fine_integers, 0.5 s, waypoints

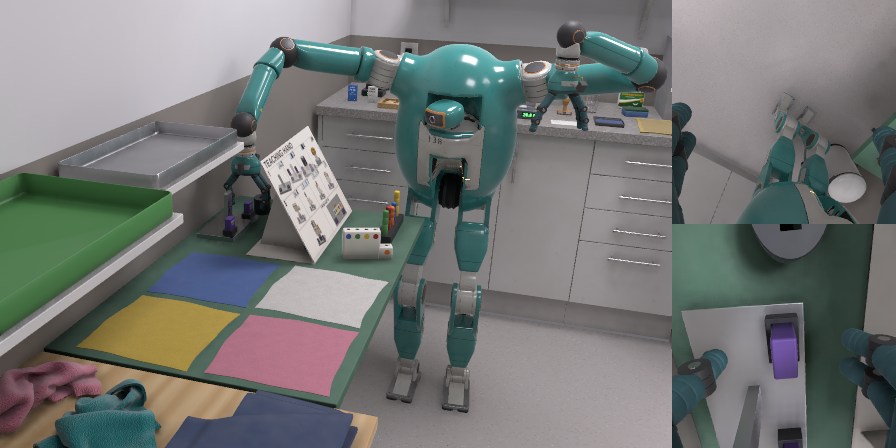R 419 -557 64, -2 3 -100, 3 100 3, 83, tips 0 -51 145, 12 49 147, -12 49 146. L 340 296 354, 0 0 -100, 50 -87 0, 126, tips 0 75 145, 12 -74 147, -12 -74 147. Base. Camera 2300 161 776, -91 -22 -36, -24 97 3
41860,-55696,6383,-403,-31180,-501,8280,0,-5062,14496,1152,4922,14663,-1151,4934,14639,34002,29612,35362,-30307,-8117,14,12610,0,7514,14544,1152,-7403,14656,-1151,-7404,14655,0,0,0

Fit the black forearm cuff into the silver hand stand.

39348,-55336,10523,-545,-31364,69,8351,0,-5093,14494,1151,4965,14660,-1151,4987,14628,33990,29620,35345,-30308,-8116,17,12610,0,7514,14544,1151,-7403,14656,-1152,-7404,14655,0,4,-1
